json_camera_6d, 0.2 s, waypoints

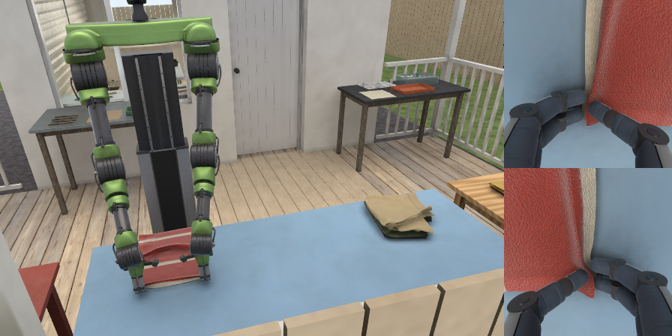R -434 464 1421, 2 87 50, 24 48 -84, 3, tips 0 -8 140, 12 11 143, -12 12 143. L -192 431 1463, 2 87 50, -24 -48 84, 3, tips 0 9 141, 12 -11 143, -12 -11 144. Base. Camera 1857, -4 -89 -45
{"right": {"position": [-0.434, 0.464, 1.421], "rotation": [0.972, -0.135, 0.194, 0.235, 0.481, -0.845], "gripper": 0.003, "thumb": [0.000, -0.008, 0.140], "index": [0.012, 0.011, 0.143], "middle": [-0.012, 0.012, 0.143]}, "left": {"position": [-0.192, 0.431, 1.463], "rotation": [-0.971, 0.139, -0.193, -0.236, -0.481, 0.844], "gripper": 0.003, "thumb": [0.000, 0.009, 0.141], "index": [0.012, -0.011, 0.143], "middle": [-0.012, -0.011, 0.144]}, "base": [0.000, 0.000, 0.000]}

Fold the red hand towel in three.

{"right": {"position": [-0.434, 0.464, 1.424], "rotation": [0.972, -0.135, 0.194, 0.235, 0.481, -0.844], "gripper": 0.000, "thumb": [0.000, -0.003, 0.139], "index": [0.012, 0.005, 0.141], "middle": [-0.012, 0.006, 0.142]}, "left": {"position": [-0.192, 0.432, 1.466], "rotation": [-0.971, 0.139, -0.193, -0.236, -0.482, 0.844], "gripper": 0.000, "thumb": [0.000, 0.005, 0.140], "index": [0.012, -0.007, 0.143], "middle": [-0.012, -0.007, 0.144]}, "base": [0.000, 0.000, 0.000]}
